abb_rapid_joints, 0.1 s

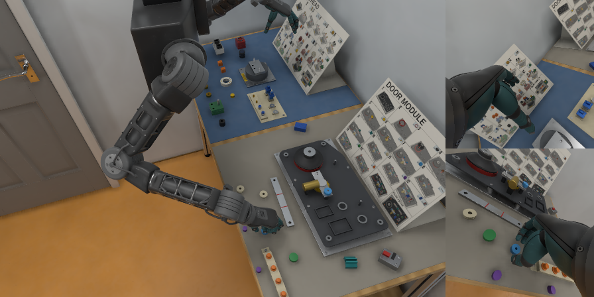R joints -51 12 45 123 59 -55 -33, 218 -502 29, 0 0 -100, 100 -1 0, 36, tips 15 21 124, 24 72 125, 7 72 125, -10 40 66. L joints 6 42 -2 142 41 -96 25, 417 252 254, 0 -1 -100, -98 20 0, 96, tips 15 12 123, 21 -106 124, 4 -106 125, -13 -107 122. Torso joints 465. Base. Camera 109 -1035 1097, 1 64 -77, 99 -10 -8
T_ROB_R: MoveAbsJ [-50.7,12.1,44.8,123.4,59.3,-55.5,-33.4], vmax, fine, tool0;
T_ROB_R: g_MoveTo 35.8;
T_ROB_R: Set_thumb [15.1,21.3,124.0];
T_ROB_R: Set_index [23.7,71.8,125.1];
T_ROB_R: Set_middle [6.5,72.4,125.0];
T_ROB_R: Set_ring [-9.8,40.0,65.8];
T_ROB_L: MoveAbsJ [5.8,42.4,-1.7,141.6,40.8,-95.7,25.2], vmax, fine, tool0;
T_ROB_L: g_MoveTo 96.0;
T_ROB_L: Set_thumb [15.0,12.1,123.1];
T_ROB_L: Set_index [21.0,-105.7,124.2];
T_ROB_L: Set_middle [4.0,-106.3,125.3];
T_ROB_L: Set_ring [-12.5,-106.8,121.6];
Set_torso [465.2];
Set_base [0.0,0.0,0.0];

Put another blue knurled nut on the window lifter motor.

T_ROB_R: MoveAbsJ [-50.3,12.0,43.8,122.1,58.9,-54.5,-34.2], vmax, fine, tool0;
T_ROB_R: g_MoveTo 27.4;
T_ROB_R: Set_thumb [15.1,25.2,124.0];
T_ROB_R: Set_index [23.7,67.9,125.0];
T_ROB_R: Set_middle [6.5,67.4,125.0];
T_ROB_R: Set_ring [-9.7,40.1,65.5];
